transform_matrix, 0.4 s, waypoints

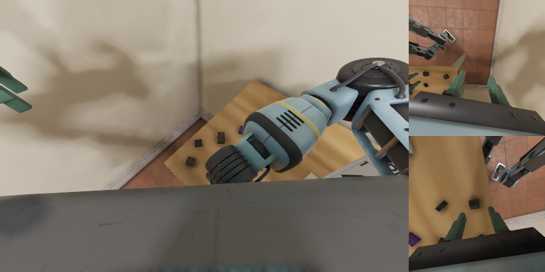R 253 -53 86, 0 0 -100, -68 73 1, 51. L 399 334 353, 1 0 -100, 82 57 1, 51. Base. Head -3 60. Camera 182 -3 549, 49 -3 -87, -5 -100 0
right matrix: -0.732 -0.681 -0.005 0.253 -0.681 0.732 0.005 -0.053 0.000 0.007 -1.000 0.086; gripper: 0.051
left matrix: -0.571 0.821 0.008 0.399 0.821 0.571 0.000 0.334 -0.004 0.007 -1.000 0.353; gripper: 0.051
base: 0.000 0.000 0.000
head: -0.052 1.052

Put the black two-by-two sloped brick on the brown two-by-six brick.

right matrix: -0.784 -0.621 0.001 0.257 -0.621 0.784 0.011 -0.059 -0.008 0.008 -1.000 0.021
